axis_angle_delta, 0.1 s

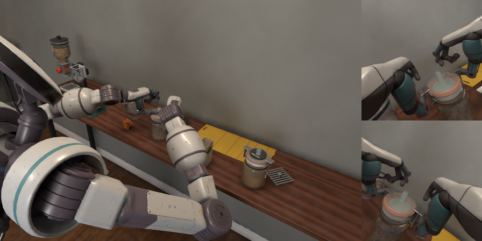R 814 -30 150, 44 31 -84, 81 26 52, 30, tips 22 23 133, 24 93 135, 9 54 93. L 810 94 150, 48 -28 -83, -82 19 -53, 29, tips 22 -23 133, 24 -92 135, 9 -54 93. Base. Camera -145 -691 834, 72 46 -53, 55 -84 2

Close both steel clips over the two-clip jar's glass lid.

right position: -0.1 0.7 0.1; rotation: 0.65 0.66 0.38 0.1; gripper: 2.9; thumb: 0.2 0.1 0.0; index: 0.0 0.0 0.0; middle: 0.0 0.0 0.0
left position: 0.0 -0.7 0.1; rotation: -0.45 0.87 -0.22 0.1; gripper: 2.9; thumb: 0.2 0.0 0.0; index: 0.0 0.0 0.0; middle: 0.0 -0.1 0.0
